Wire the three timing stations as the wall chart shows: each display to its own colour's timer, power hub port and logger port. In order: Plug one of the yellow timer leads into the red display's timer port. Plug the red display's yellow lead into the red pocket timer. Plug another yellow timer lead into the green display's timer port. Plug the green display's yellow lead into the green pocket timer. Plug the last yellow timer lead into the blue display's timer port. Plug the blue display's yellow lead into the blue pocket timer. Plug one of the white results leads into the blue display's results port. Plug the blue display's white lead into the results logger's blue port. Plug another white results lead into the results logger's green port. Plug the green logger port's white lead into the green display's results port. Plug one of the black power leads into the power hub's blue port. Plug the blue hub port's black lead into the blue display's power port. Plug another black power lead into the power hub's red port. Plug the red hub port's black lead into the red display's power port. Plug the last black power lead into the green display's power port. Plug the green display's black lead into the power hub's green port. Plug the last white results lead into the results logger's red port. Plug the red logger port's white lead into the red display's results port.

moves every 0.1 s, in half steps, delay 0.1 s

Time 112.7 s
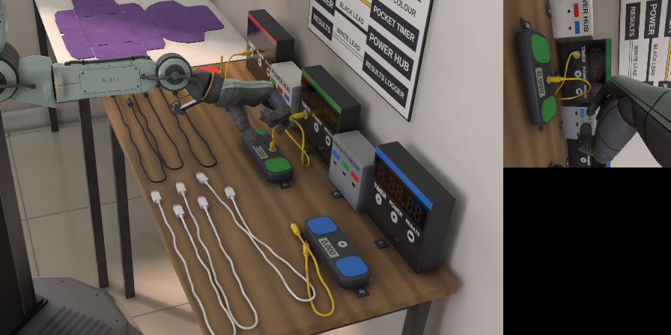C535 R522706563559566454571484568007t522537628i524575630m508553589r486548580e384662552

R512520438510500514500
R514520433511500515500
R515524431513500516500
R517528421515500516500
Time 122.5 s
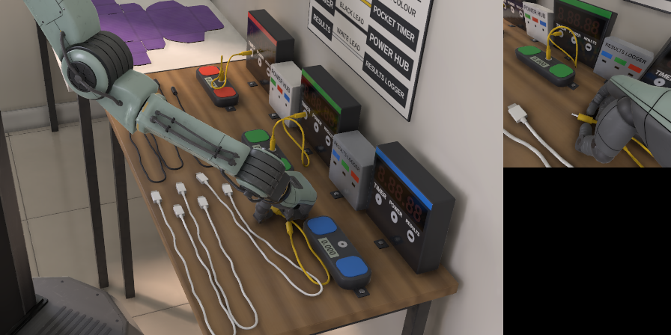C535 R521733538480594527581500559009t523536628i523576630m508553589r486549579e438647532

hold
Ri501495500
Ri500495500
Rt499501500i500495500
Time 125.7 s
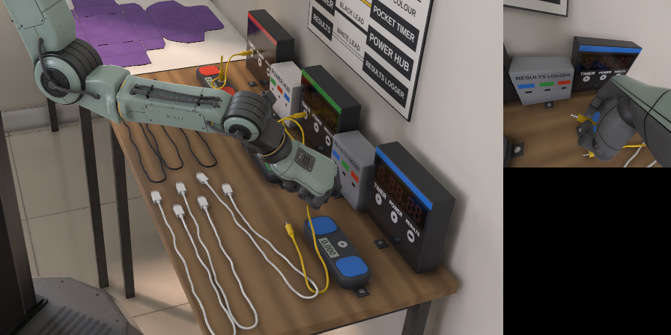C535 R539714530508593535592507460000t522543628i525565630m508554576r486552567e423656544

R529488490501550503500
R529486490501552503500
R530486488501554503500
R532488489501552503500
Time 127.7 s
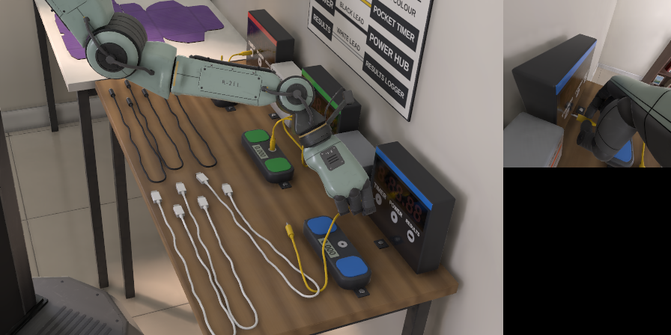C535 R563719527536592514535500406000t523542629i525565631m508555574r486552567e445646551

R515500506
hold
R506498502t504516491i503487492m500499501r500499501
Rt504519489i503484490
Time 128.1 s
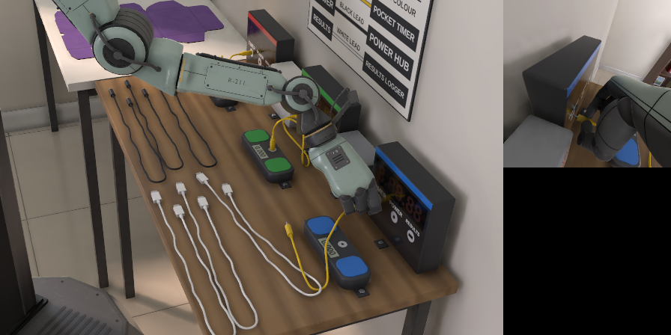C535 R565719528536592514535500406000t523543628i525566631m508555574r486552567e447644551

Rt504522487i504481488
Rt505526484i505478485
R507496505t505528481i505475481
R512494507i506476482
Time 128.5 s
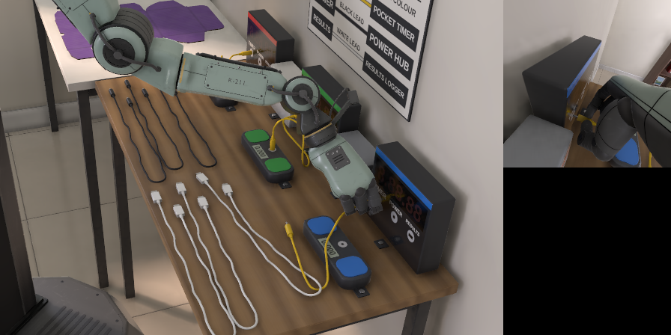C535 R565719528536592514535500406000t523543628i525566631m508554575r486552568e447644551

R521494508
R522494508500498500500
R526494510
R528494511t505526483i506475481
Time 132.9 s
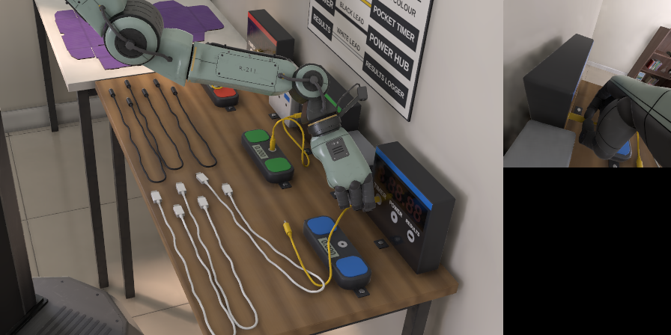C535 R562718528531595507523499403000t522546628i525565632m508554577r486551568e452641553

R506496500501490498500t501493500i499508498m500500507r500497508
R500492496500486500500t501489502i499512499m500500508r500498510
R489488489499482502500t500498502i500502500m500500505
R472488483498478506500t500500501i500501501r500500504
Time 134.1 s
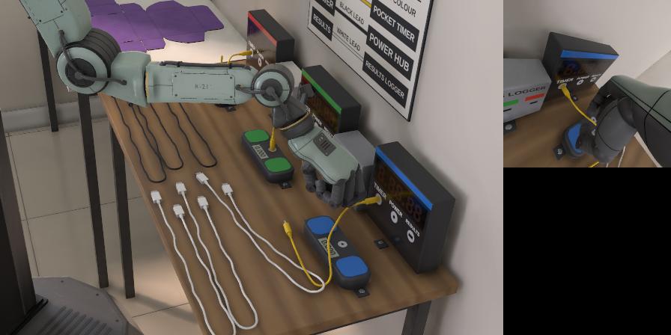C535 R544712523503600501587498451008t523537629i523576631m508552590r486548580e429654547

R462500494479444509500
R464506493478444507500
R464514493479446505500
R466518494480448503500
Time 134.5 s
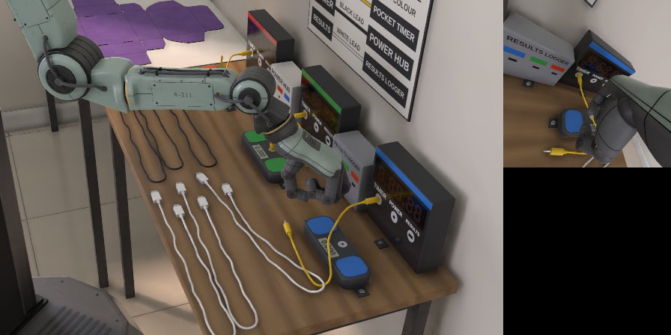C535 R536713521501599485600498492008t523537629i523576631m508552590r486548580e421657546

R471522491480448501500
R471528491481450499500
R473528492482452497500
R472528494482452497500
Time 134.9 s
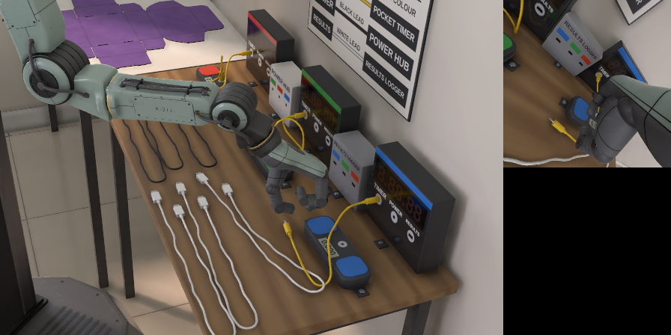C535 R530719519510596472595499531008t523537629i523576631m508552590r486548580e414659546

R476524491484456496500
R479520492489468496500
R487514495493478495500
hold
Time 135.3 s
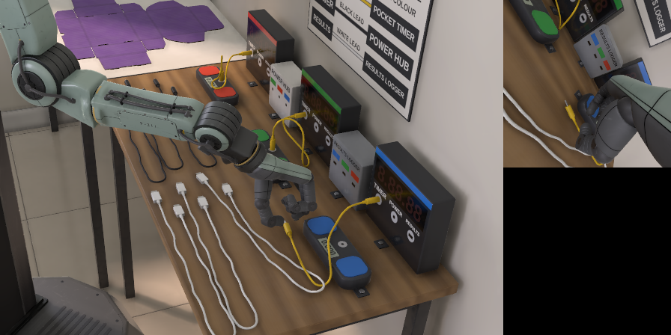C535 R526723517521592467584500554008t523537629i523576631m508552590r486548580e411660545

R498502499
hold
hold
R502508511503500497500
R504520523505500493500
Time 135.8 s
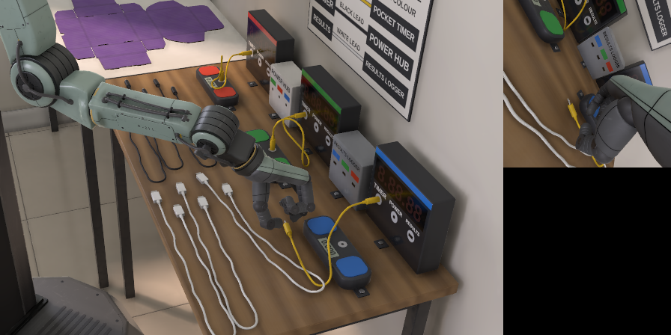C535 R526724518523592468583498555008t523537629i523576631m508552590r486548580e410660545

R504530529505500491500
R505536532508498490500
R505536521
R502530507501500496500
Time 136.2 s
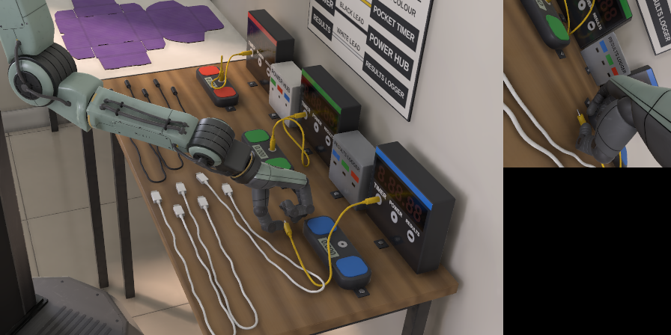C535 R527731524528592472583491555008t523537629i523576631m508552590r486548580e410660546

R499514502
R497508501t500502501i500498500
Rt501505501i501495500
Rt501504501i501495500
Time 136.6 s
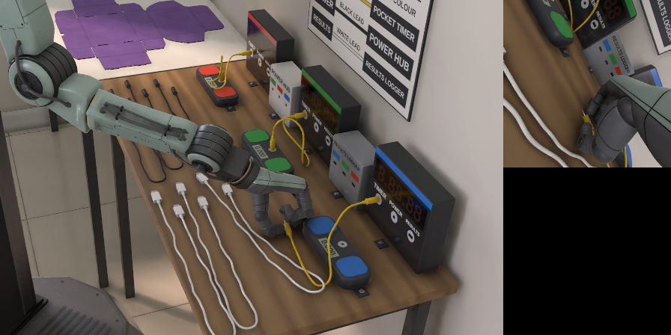C535 R527732524529592472583491555005t521539628i524574631m508552590r486548580e410660546

Ri501495500
Ri501495500
Rt500502500i500495500
Rt501499499i500499499
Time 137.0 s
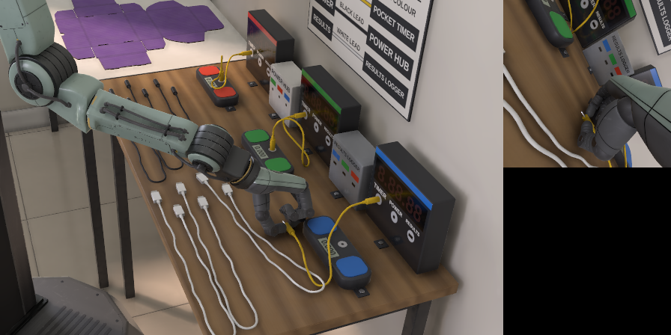C535 R528732524529592472583490555000t522542628i525570631m508552590r486548580e410660546

Rt501502498i500497498m500500497r500501497
Rt502506497i501494497m500499496r500500496
Ri501494497
R497504501t502508498i501493498m500500496r500500497
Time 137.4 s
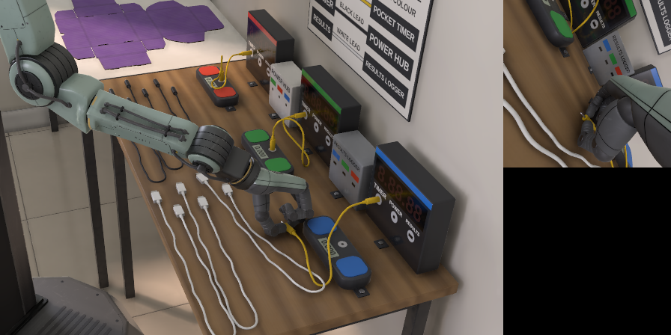C535 R528732524529592472583490555000t522542627i525569629m508552586r486548576e410660546

R497502501m500500496r500500497
R497500503t502508497m500500496r500500497
R491498507i502492496m500500496r500501497
R484496513t502509496m500500496r500501497
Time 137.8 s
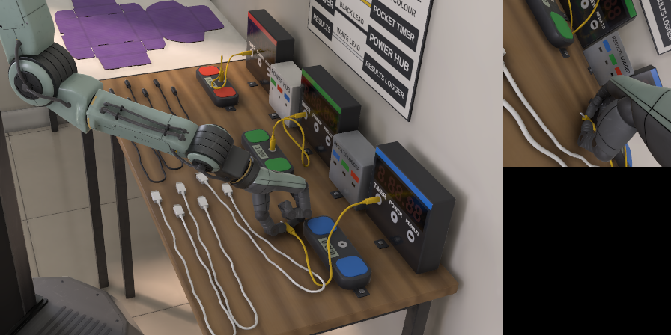C535 R527732525529592473583491555000t522542628i525568630m508552581r486549572e409660547

R478498518t501508497i501493497m500500496r500501497
R474500522t501505498i500496498r500501497
R474500522t501504498i500497499m500501498
R478500519m500502499r500502498
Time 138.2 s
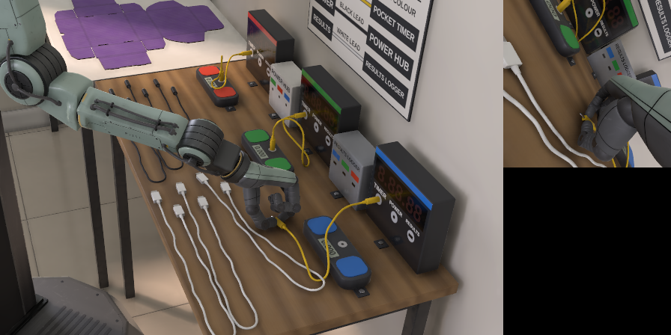C535 R522732529529592472583491555000t522542629i525568630m508552577r486550569e402661549

R487502512r500501499
hold
hold
hold
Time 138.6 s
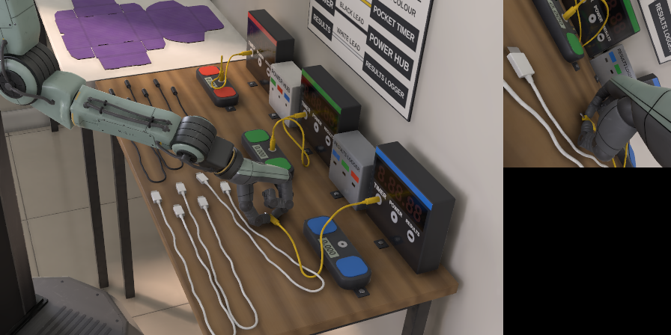C535 R520732531529592472583491555000t522542628i525568631m508554577r486551568e400661550

hold
Rt501503499i500497499
Rt500501500i500499500
Rt500499500i500501500
hold
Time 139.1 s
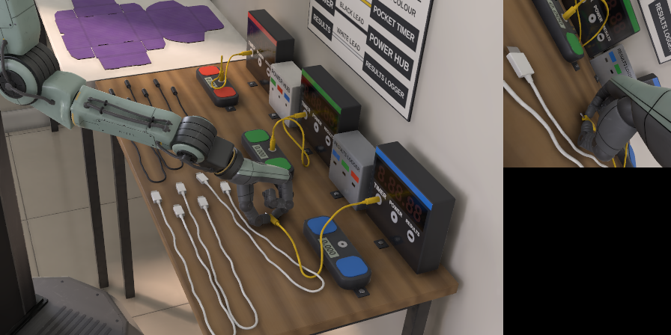C535 R520732531529592472583491555000t522542629i524568631m508554577r486551568e400661550

Rt500499500i500501500
Rt500499500i500501500
Rt500496500i500504500
Rt500493500i499508499m500499504r500499503
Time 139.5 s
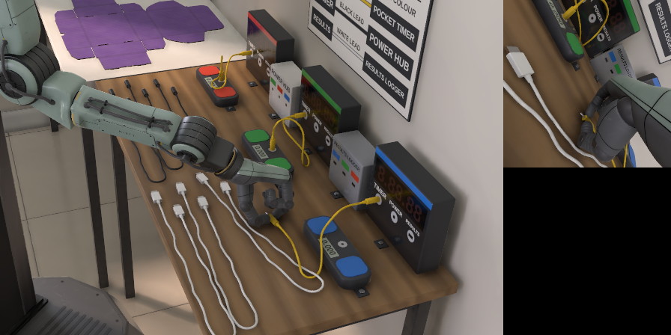C535 R520732531529592472583491555002t521541629i525570631m508554577r486551568e400661550

Rt501495500i499506500m500500507r500498507
Ri499503500m500500507r500497508
R500498500m500500507r500498507
R500484500t501499501m499499506r500499505
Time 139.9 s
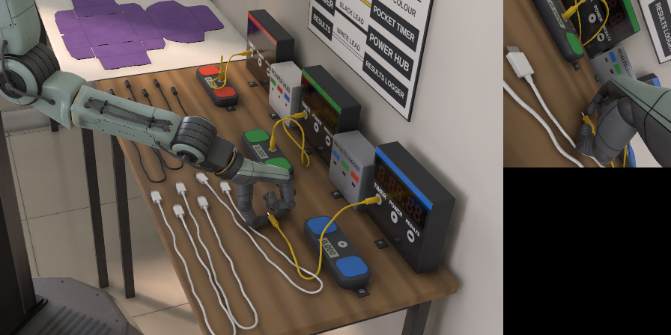C535 R520732531529592472583491555010t522536628i523576630m508553584r486549575e400661550

R500468500502500501500t500500501r500500503
R501452498507502505500t500501500
R500440494511504511500m500500501
R502426490518508515500r500500501
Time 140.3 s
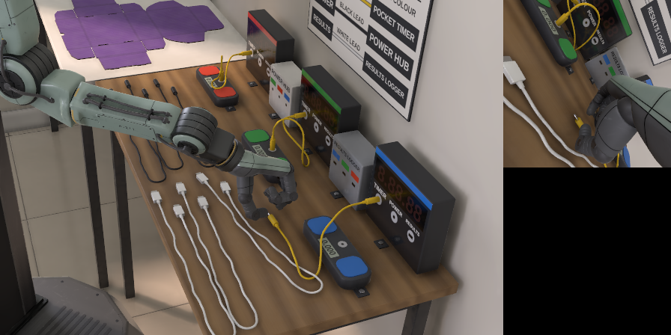C535 R520724531526593475584491554010t522536629i523577630m508552589r486548579e401661550

R501416485526510521500
R500408483530510522500
R500404483532512523500
R499412485530510522500
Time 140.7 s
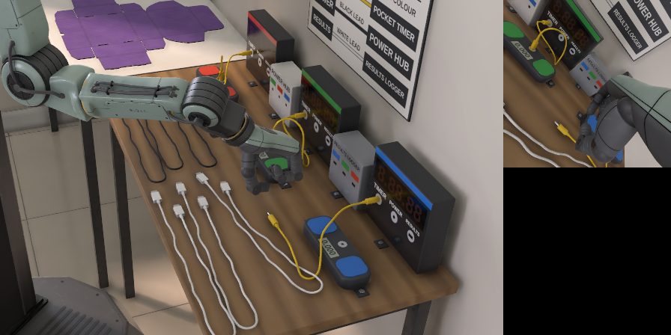C535 R519705529512599493588493546009t523536629i523577630m508552589r486548580e410660545

R499424487525508518500
R499446491518508513500
R500464494514506509500
R501482498
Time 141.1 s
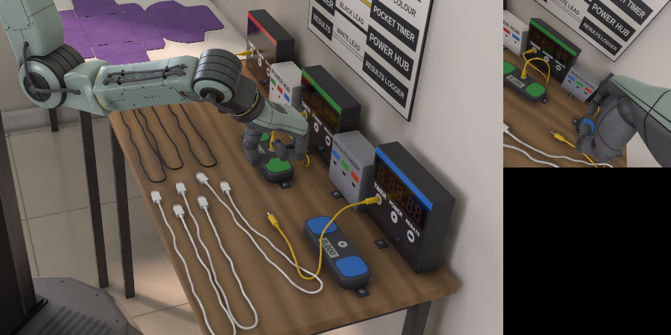C535 R518691527500600509592496539009t523536629i523577630m508552589r486548580e417657540

R501494498
hold
hold
hold
R500508500e501506498
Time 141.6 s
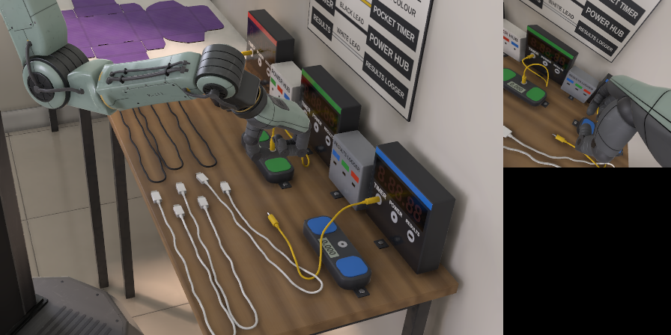C535 R518689527499599511592497539009t523536629i523577630m508552589r486548580e418657539

R500520500e500520500
R500532500e500534500
R500542500e500540500
R500552500e497542501
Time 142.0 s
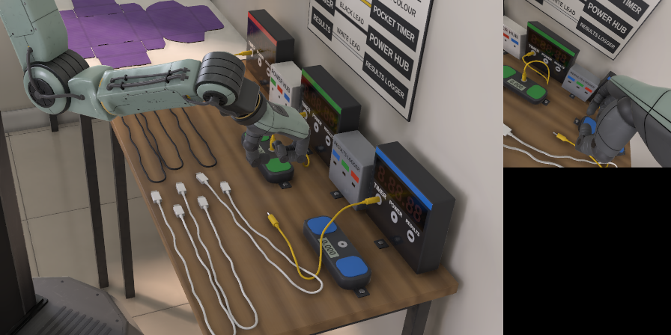C535 R518695527499599511592497539009t523536629i523577630m508552589r486548580e418663539

R500548500e500540500
R499540502e500540500
R500538500e500540500
R498542499e500540500
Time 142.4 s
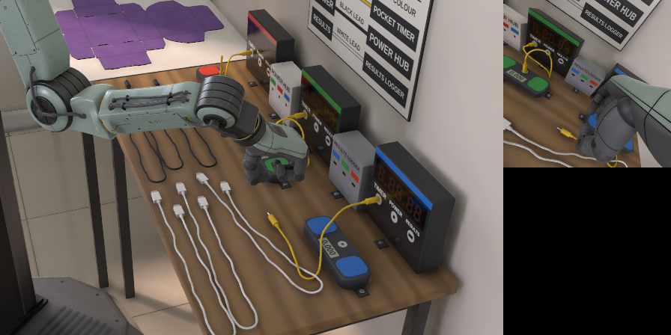C535 R518705527499599511592497539009t523536629i523577630m508552589r486548580e418673540

R500540500e500540500
R500538500e503540499
R500540500e503540499
R500538500e501540498
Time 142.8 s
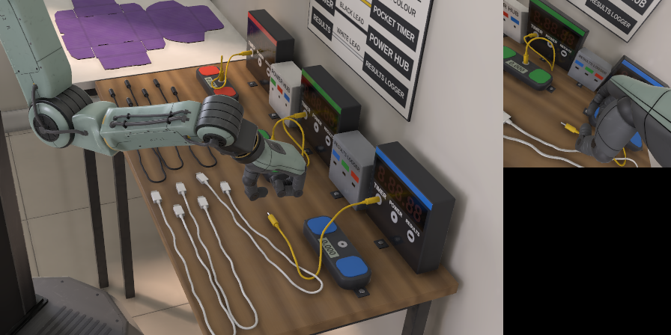C535 R518714527499599511592497539009t523536629i523577630m508552589r486548580e418682540

R500538500e500540500
R500534500e503540499
R500524500e503536497
R500510500
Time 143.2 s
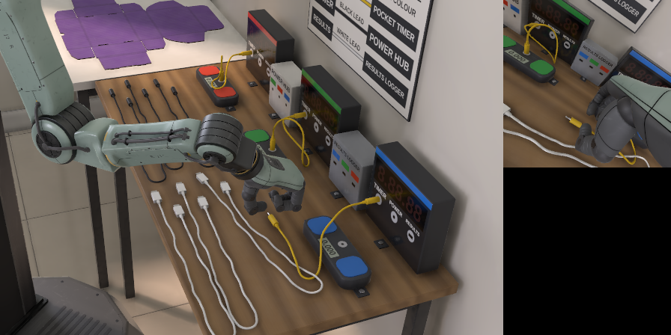C535 R518722527499599511592497539009t523536629i523577630m508552589r486548580e418690539

hold
hold
hold
hold
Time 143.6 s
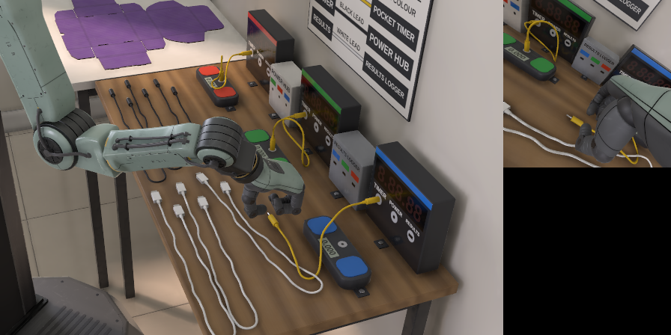C535 R518723527499599511592496539009t523536629i523577630m508552589r486548580e418691539

R500502496509502505500
R497502490517506511500
R497504486529512515500
R496506483536514518500
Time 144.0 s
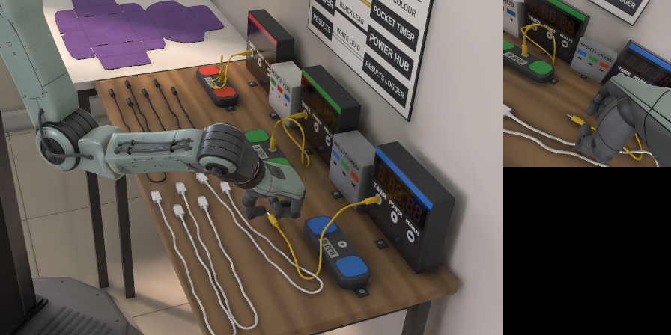C535 R517723525493597524594499534009t523536629i523577630m508552589r486548580e421689536

R497504484531512514500
R498502489522508510500
R498502495511504504500
hold
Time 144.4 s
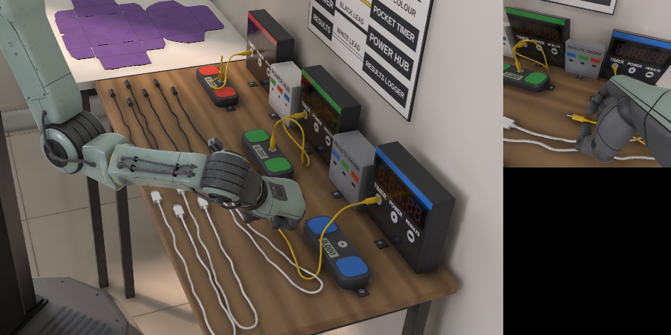C535 R517724524488590542596500528009t523536629i523577630m508552589r486548580e424687532

hold
R500500500
R502502501
R507510509500502500500
R512520519500504500500
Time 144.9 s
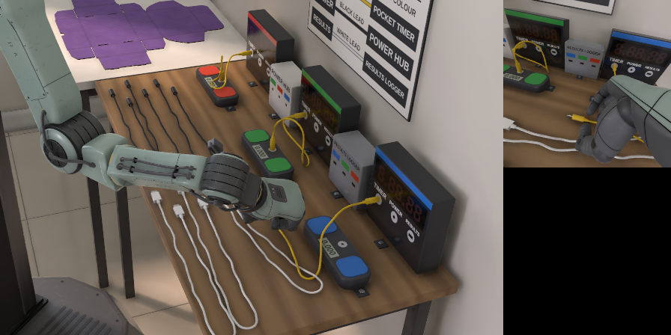C535 R517724524488590542596500527009t523536629i523577630m508552589r486548580e424687532

R514532526500506500500
R514538525
R510536514500502500500
R504528506
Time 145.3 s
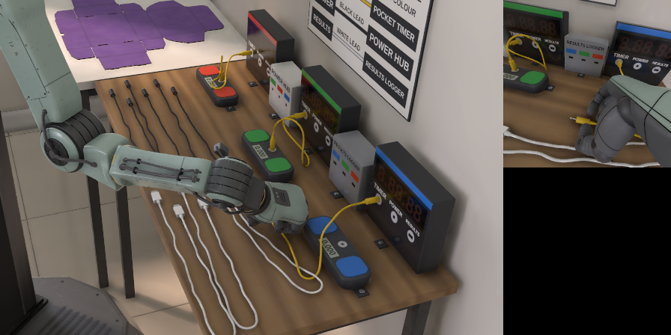C535 R520731529488590542597501525009t523536629i523577630m508552589r486548580e423688534

R500516500
Ri500499501
Rt499504501i500496501
hold
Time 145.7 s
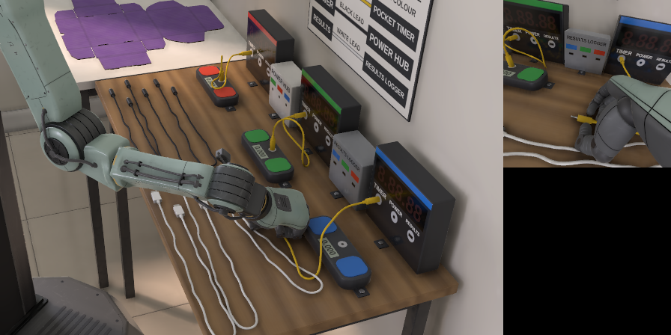C535 R520733529489590542597500524008t523537628i524575630m508552589r486548580e423688535

R497508501i500495500
Ri501495500
Ri501495500
Rt499502500i501495500
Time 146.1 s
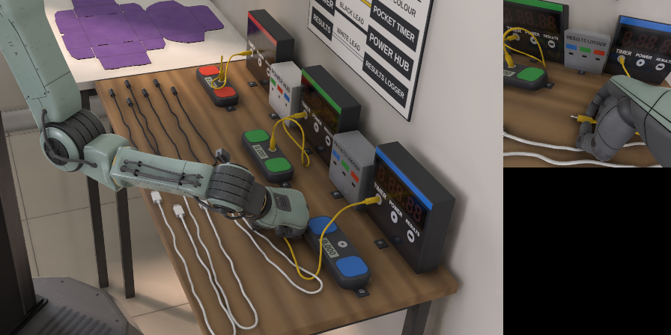C535 R520733529489590542597500524002t523540628i524570630m508552589r486548580e423688535

Rt499503500i500495500
Rt499499500i500499500
Rt499504499i500496498m500500499r500500498
Rt500508497i501492496m500500496r500500496
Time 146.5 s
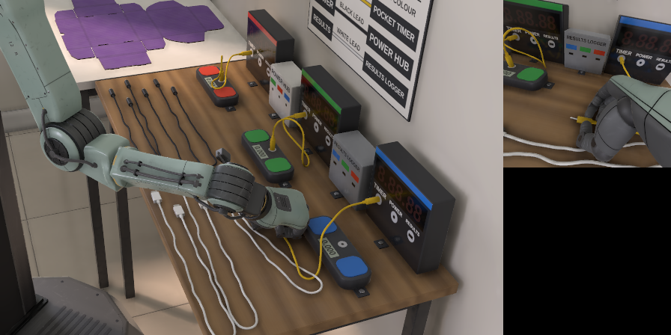C535 R520733529489590542597500524000t523540628i525567630m508552589r486548580e423688535

Rt500511496i502490495
Rt500510496m500500496r500500496
R500500500m500500496r500500497
R500490500m500500496r500500497
